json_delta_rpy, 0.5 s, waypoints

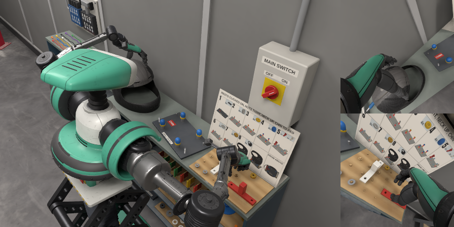R 449 -337 113, 0 0 -100, 100 9 0, 34, tips 15 22 124, 24 72 125, 6 71 125, -10 41 66, -21 39 60. L 464 379 311, -1 1 -100, -99 16 1, 96, tips 15 12 123, 21 -106 124, 4 -106 125, -13 -107 122, -28 -104 102. Base. Camera -300 -809 1095, 50 60 -62, 76 -65 0

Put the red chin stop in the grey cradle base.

{"right": {"position": {"x": 2.2, "y": -58.8, "z": -11.1}, "rotation": {"roll": 0.1, "pitch": 0.0, "yaw": -3.6}, "thumb": {"thumb_x": -0.1, "thumb_y": 0.2, "thumb_z": 0.0}, "index": {"index_x": -0.1, "index_y": -0.2, "index_z": 0.0}, "middle": {"middle_x": 0.3, "middle_y": 0.6, "middle_z": -0.1}, "ring": {"ring_x": 0.0, "ring_y": -0.3, "ring_z": -0.7}, "little": {"little_x": -0.6, "little_y": 0.1, "little_z": -0.4}}, "left": {"position": {"x": -0.2, "y": 0.0, "z": 0.5}}, "base": {"forward": -0.1, "left": 0.0, "turn_left": 0.0}}
